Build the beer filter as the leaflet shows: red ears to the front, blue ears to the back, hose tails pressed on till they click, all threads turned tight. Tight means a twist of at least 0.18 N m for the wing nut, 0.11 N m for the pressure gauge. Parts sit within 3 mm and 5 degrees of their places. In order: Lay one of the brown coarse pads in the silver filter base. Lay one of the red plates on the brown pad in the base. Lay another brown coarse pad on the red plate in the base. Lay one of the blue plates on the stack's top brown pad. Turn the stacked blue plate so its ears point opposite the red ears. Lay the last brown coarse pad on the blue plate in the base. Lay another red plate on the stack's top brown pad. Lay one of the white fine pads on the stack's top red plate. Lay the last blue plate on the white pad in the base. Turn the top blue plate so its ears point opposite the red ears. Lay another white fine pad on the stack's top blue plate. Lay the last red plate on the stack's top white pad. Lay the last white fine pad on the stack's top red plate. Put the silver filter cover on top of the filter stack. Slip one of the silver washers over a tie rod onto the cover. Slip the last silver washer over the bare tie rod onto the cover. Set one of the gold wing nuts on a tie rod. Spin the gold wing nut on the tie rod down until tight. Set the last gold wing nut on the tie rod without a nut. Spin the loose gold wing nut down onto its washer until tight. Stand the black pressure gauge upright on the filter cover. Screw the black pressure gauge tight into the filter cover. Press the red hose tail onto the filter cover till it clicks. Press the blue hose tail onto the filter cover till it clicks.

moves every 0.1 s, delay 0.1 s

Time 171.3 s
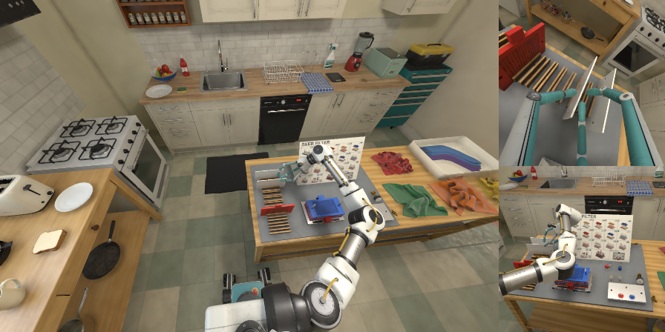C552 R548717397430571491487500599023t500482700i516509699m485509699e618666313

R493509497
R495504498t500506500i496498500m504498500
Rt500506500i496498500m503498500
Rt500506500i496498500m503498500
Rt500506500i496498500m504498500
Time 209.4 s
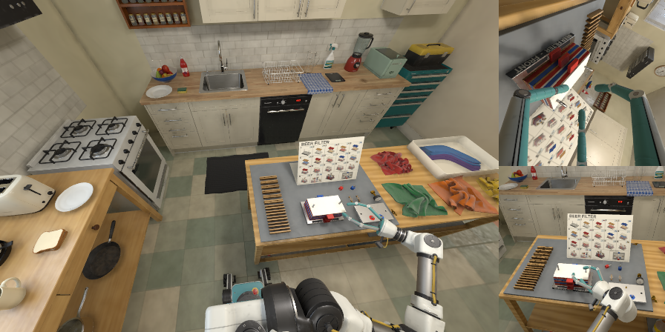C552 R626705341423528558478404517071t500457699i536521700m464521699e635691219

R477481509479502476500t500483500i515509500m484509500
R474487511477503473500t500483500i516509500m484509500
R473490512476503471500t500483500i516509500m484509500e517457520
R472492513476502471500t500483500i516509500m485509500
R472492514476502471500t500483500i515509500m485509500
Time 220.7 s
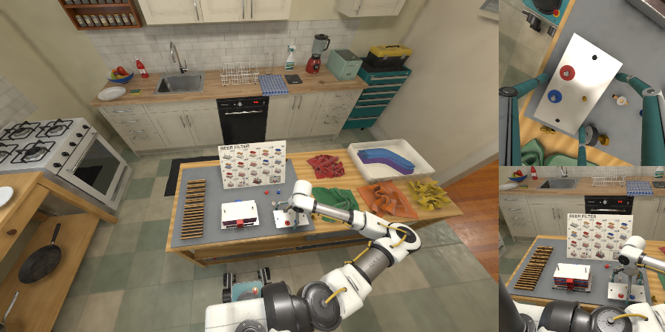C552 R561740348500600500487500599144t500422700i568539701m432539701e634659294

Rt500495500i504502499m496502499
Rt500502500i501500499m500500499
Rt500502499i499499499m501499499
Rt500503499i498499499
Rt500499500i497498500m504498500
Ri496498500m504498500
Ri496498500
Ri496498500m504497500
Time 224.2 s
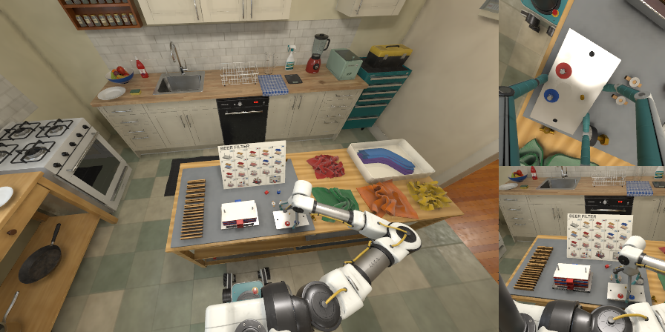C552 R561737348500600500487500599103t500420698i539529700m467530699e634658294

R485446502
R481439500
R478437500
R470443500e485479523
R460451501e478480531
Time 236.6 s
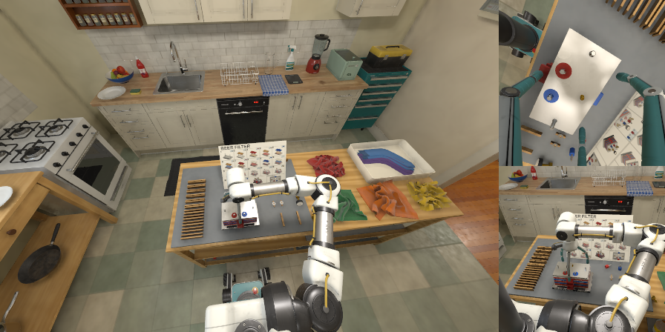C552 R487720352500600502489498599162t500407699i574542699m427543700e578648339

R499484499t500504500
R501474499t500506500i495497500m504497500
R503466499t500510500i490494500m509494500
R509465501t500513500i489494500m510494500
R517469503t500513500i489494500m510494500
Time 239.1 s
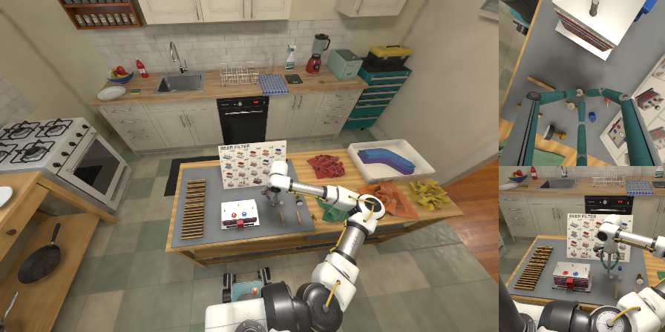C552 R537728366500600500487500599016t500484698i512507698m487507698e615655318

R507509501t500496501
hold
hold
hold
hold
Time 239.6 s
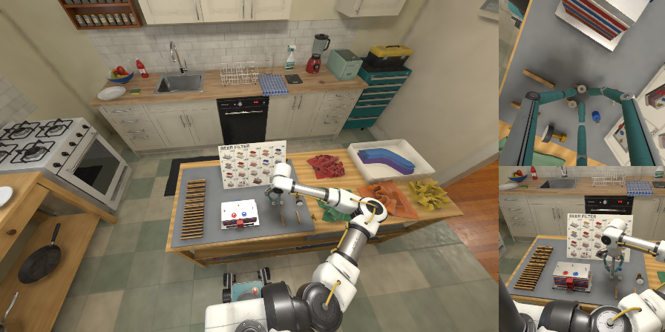C552 R539732367500600500487500599026t500481699i517510700m483510700e616656317

R499502498
R499507498
R499514498
R499519498
R499520498
R499517498
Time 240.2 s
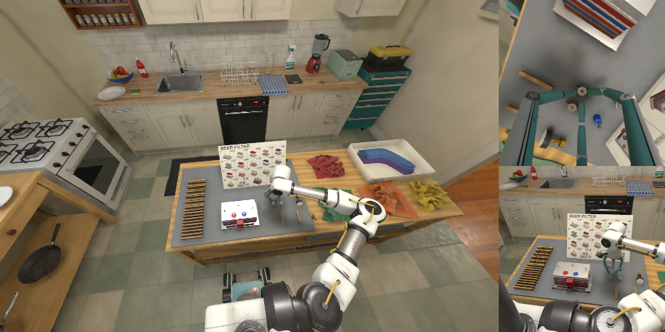C552 R539737366500600500487500599026t500481699i517510700m483510700e616658317

R499511498
R499507498
hold
hold
hold
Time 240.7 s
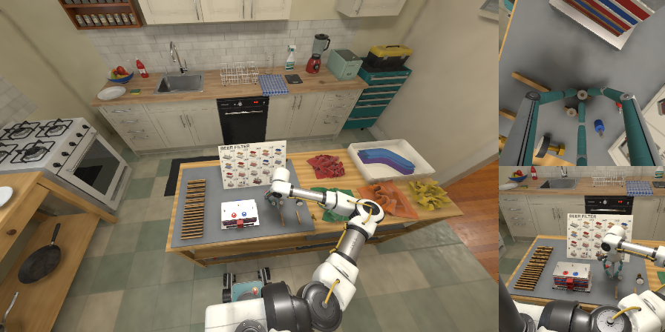C552 R539741366500600500487500599026t500481699i517510700m483510700e616660317

Rt500502500i497498500m503499500
Rt500505500i495497500m505497500
hold
Rt500505500i495497500m505497500
Rt500505500i495497500m505497500
Ri495497500m505497500
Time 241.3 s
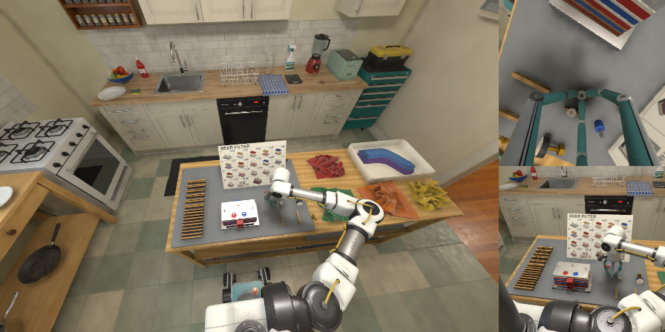C552 R539741366500600500487500599011t500488699i510506700m490506700e616660317

Rt500505500i495497500m505497500
Rt500501500i498499500m501499500
Rt500505498i493496497m507496497
Rt500506497i492495496m508495496
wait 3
R499497499
R498494499
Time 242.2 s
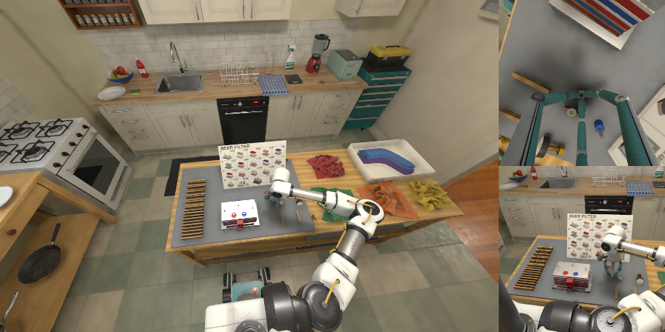C552 R539740366500600500487500599009t500488699i509505700m491505700e616660317

R494485497
R488474496500501500500
R478460493500502500500e492482508
R468451490500503500500
R460445487500504500500
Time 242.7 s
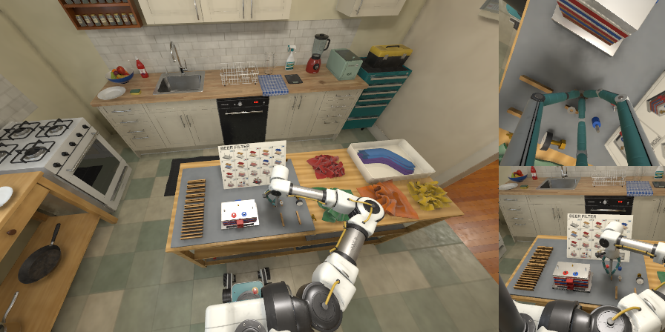C552 R534731365500600500489500599009t500488699i509505700m491505700e614655319

R453444485500504500500
R449446483500505500500
R446450482500506499500
R443455481500506500500e460473523
R441460481500506500500
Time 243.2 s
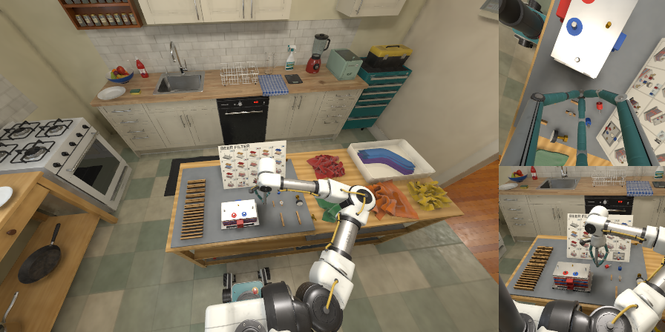C552 R515711359500600500496500600009t500488699i509505700m491505700e601646328

R438466480500506500500
R435472479499506500500
R432480478499507500500
R430489477499507500500
R431501477500507501500e443491516
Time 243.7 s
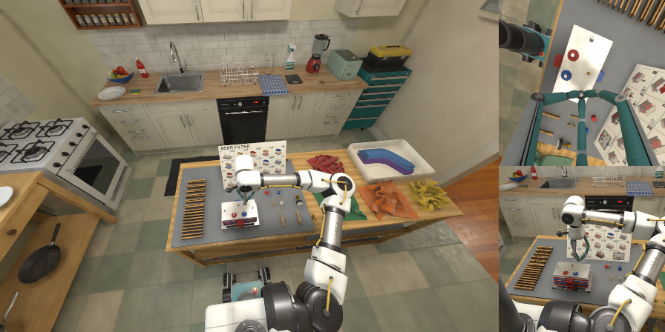C552 R491701351501600500504500600009t500488699i509505700m491505700e580638337

R433510478500507501500e444497514
R441518480500506501500
R451519484500505501500
R466516488
R480510493501502500500
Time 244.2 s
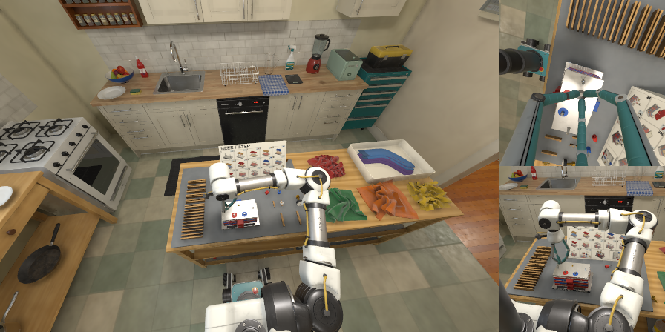C552 R470706344500600499512501599009t500488699i509505700m491505700e561638341

R490505496
hold
hold
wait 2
R500501499501500500500
R500504499502500500500
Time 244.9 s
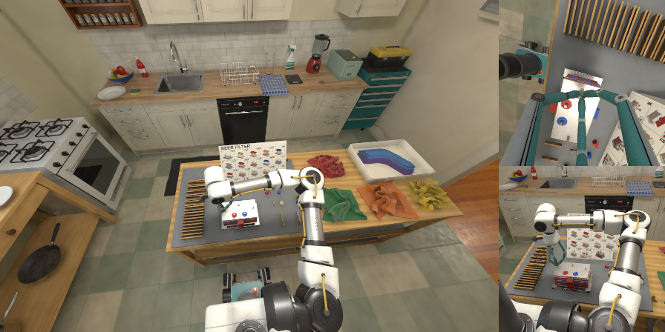C552 R468708343500600500513500599009t500488699i509505700m491505700e559638341

R499507500
R499508500502500499500
R499507500502500499500
R499505499
R499504499
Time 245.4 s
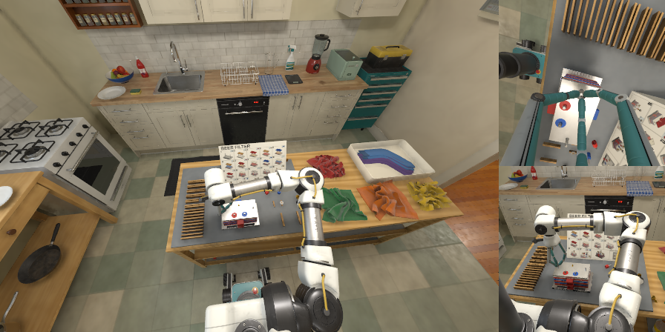C552 R468711344501600503513497599009t500488699i509505700m491505700e559639341

R499503499
R499506499
R499508499
R499511499
R499511499
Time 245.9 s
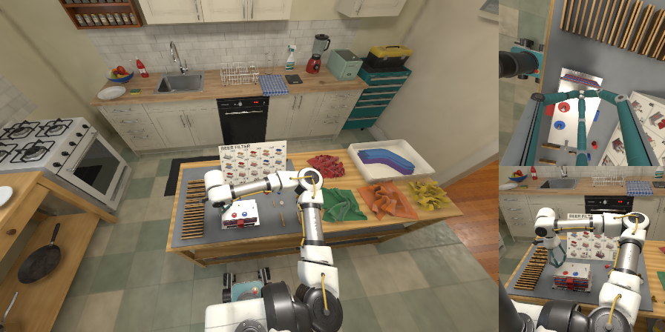C552 R468713344501600503513497599009t500488699i509505700m491505700e559641342

Rt500503499i495497498m505497498
Rt500498500i501501499m499501499
Rt500495500i505503499m495503499
Rt500494500i506504500m494504500
Rt500496500
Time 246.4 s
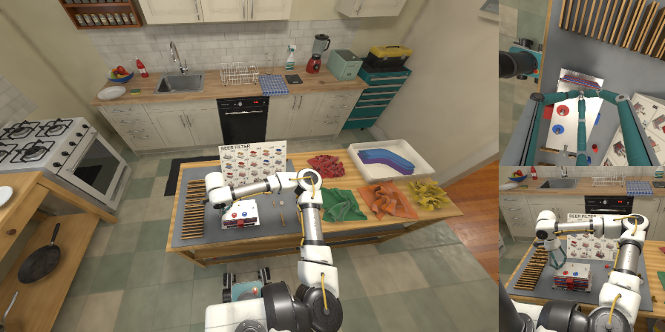C552 R468716344501600503513497599015t500485699i512507699m488507699e559642342

hold
hold
R499494499
R500489499t500498500i502501500m498501500
R505480503
R514475507500499500500
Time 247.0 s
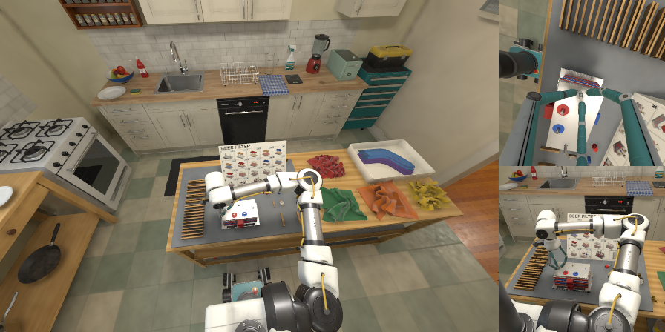C552 R468714344501600503513497599024t500481699i516509700m484509700e559641342

R530474516500498500500
R545478524500496500500
R558486529499495500500e554499489
R564493532499494500500e559504487
R567500531499494500500e559507483
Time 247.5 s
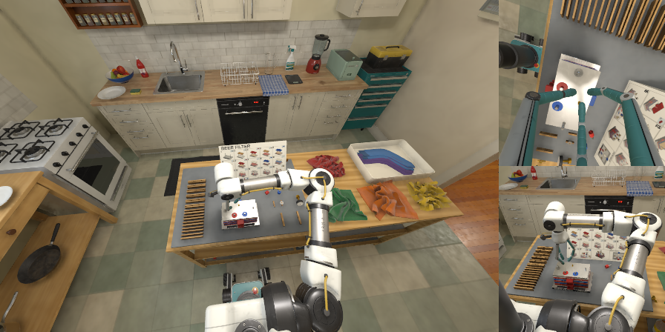C552 R482706352500600503509497600026t500480699i517510700m483510700e575639339

R568505528499493500500
R569511525499493500500
R570515522500493499500
R570519518500494499500
R570522514500494499500
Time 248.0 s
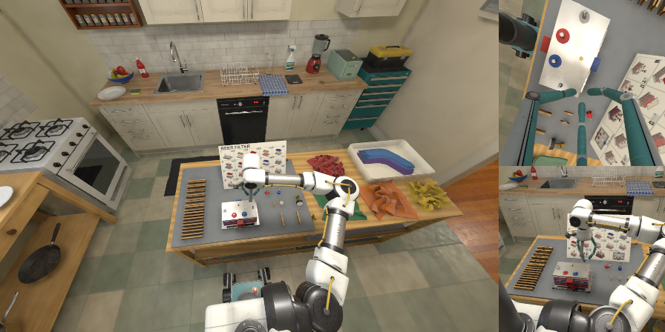C552 R508710363500600501500499600026t500480699i517510700m483510700e597645331

R570526511500494500500e552517467
R570530508499494500500e548517466
R569535505499494499500e546517464
R566537503499495499500
R559536502500495499500
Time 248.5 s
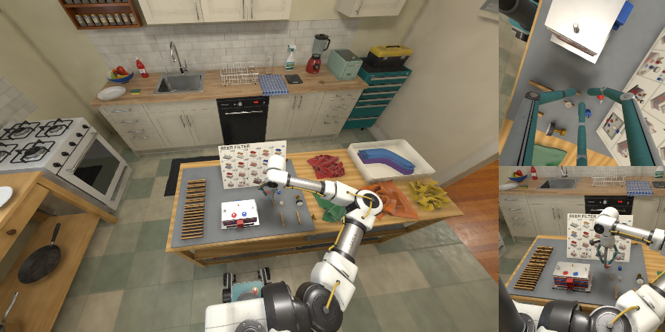C552 R535721368500600500492500600026t500480699i517510700m483510700e615651318

R549532500500496500500
R534523500
R520514499
R509506499
hold
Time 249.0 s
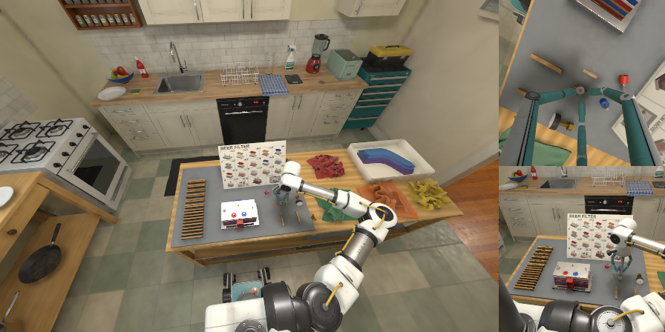C552 R551732369499600500487500599026t500480699i517510700m483510700e622656311

hold
hold
hold
R499502499
R499507498
R499514497
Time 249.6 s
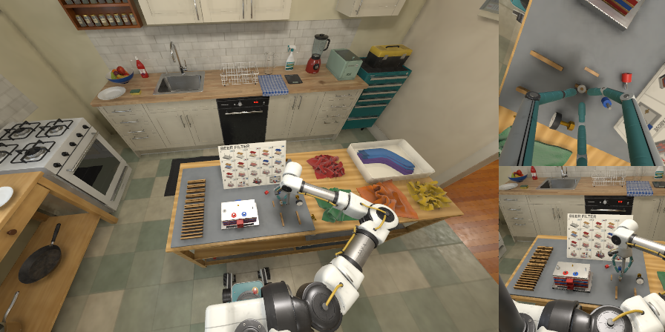C552 R552733369500600500487500599026t500480699i517510700m483510700e623656311

R499519497
R499520497
R499517498
R499511499
R499507499
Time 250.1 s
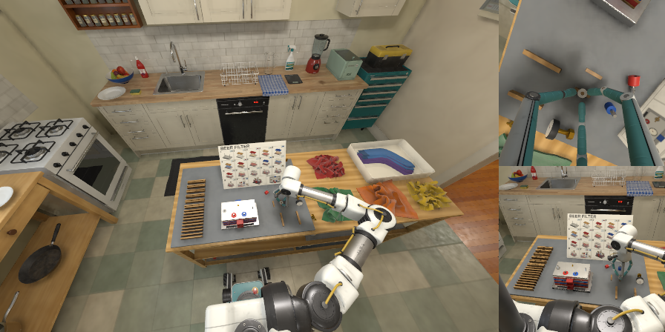C552 R552740368500600500487500599026t500480699i517510700m483510700e623659310

R499503499
hold
hold
Rt500502500i497498500m502499500
Rt500504500i496497500m504497500
Rt500504500i496497500
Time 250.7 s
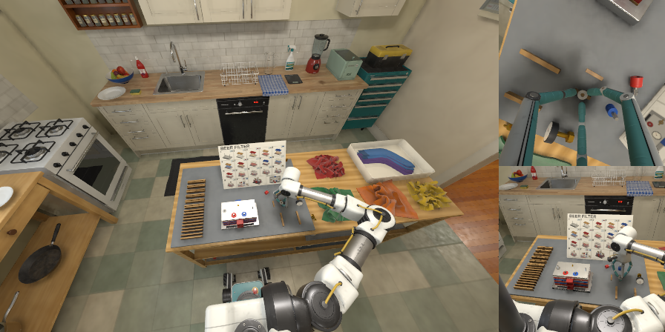C552 R552741368500600500487500599021t500482699i514508700m485509699e623659310

Rt500504500i495498500m504497500
Rt500504500i495498500m504498500
Rt500504500i495498500m505498500
Rt500504500i496497500m505498500
R499499499500499499500t500504500i496497500m505498500
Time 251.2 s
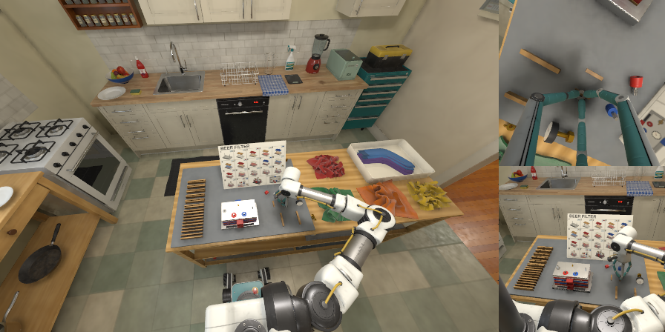C552 R552741368500600500487500599009t500488700i509505700m490505700e623659311

Rt500499500i499499500m501500500
Rt500504498i494496497m506497497
R499500499500500500500t500506497i492495496m508495496
Rt500506498
hold
hold
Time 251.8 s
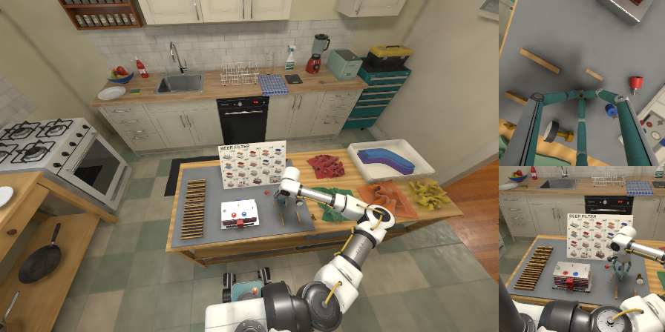C552 R552741368500600500487500599009t500488699i508505700m491505700e623659311

R499497499
R498494498
R493486496500498500500
R485477493500495500500e497490504
R472467488500491500500e491486510
R460460483500488500500e485483516
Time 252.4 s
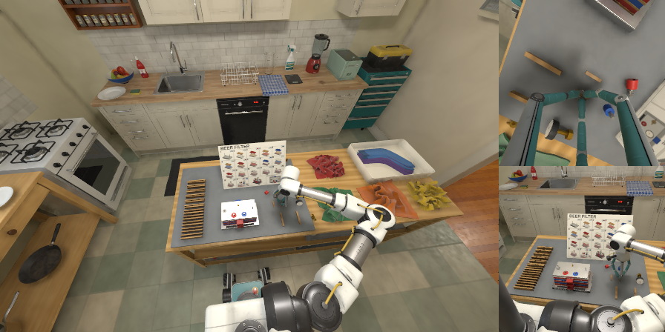C552 R548736366500600500483500599009t500488699i508505700m491505700e621657312

R451456480500485500500e482482519
R445456477500483500500e475482524
R441457475500481500500e471482526
R438459473500480500500e465479528
R437461473500480500500
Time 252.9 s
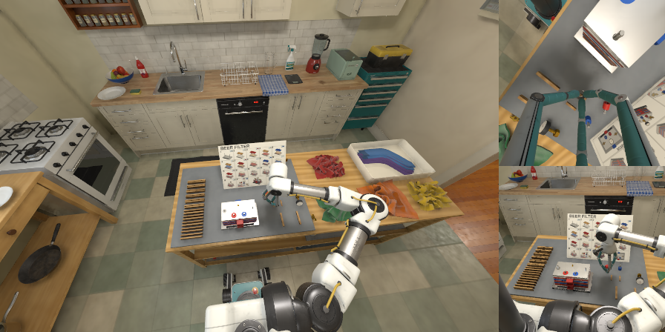C552 R528719358500600500462500592009t500488699i508505700m491505700e611649321

R438466473500480500500
R444471476500482500500
R452478479499484500500
R466485485499489500500
R479491490
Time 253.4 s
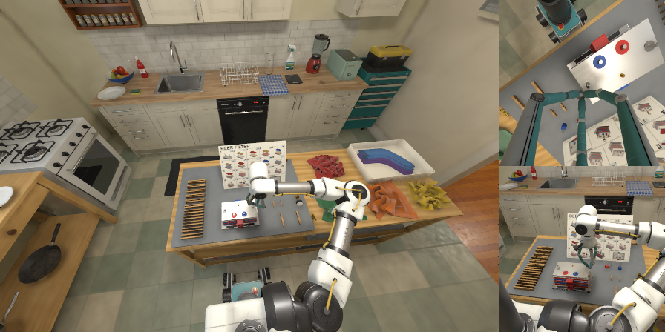C552 R508709349500600500441500581009t500488699i508505700m491505700e597643331

hold
hold
hold
hold
R498502500
R498504500501500500500
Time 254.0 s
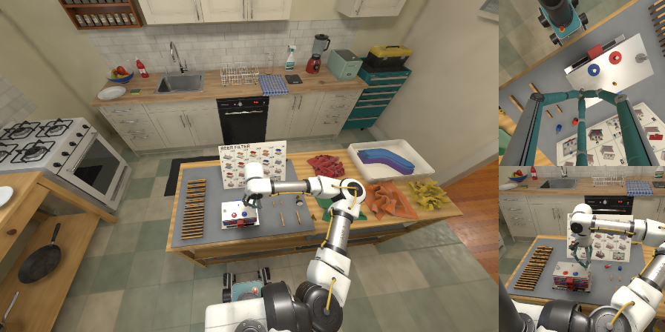C552 R506708348500600500439500580009t500488699i508505700m491505700e595643331

R497507501
R497507500
R498507500
R498505499
R499504499
